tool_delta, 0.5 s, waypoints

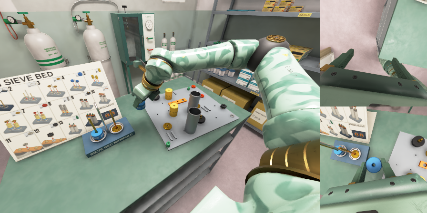R -87 304 391, -43 86 27, 53 0 85, 43. L -515 230 -51, 0 100 0, 83 0 56, 110. Base. Head -34 40. Camera 462, 0 65 76, 100 0 0

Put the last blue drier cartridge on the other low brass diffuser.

R577408508522500463490 L500500500500500500500 B500500500 E501500
